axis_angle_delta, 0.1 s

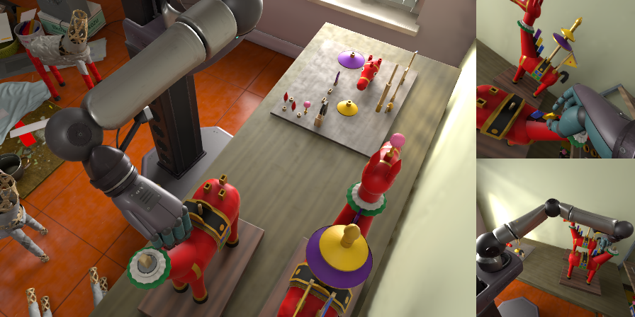R 464 -470 1050, 7 0 -100, 99 14 7, 10, tips 15 29 125, 15 65 125, 6 42 72, -10 40 64, -22 40 57. Base. Camera 734 -622 1672, -37 45 -81, 77 63 0

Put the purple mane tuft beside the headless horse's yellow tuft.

position: 0.0 0.6 1.9; thumb: 0.0 -0.1 0.0; index: 0.0 0.0 0.0; middle: 0.0 0.1 0.2; ring: 0.0 0.0 0.1; little: 0.0 0.0 0.0
base: 0.0 0.0 0.0
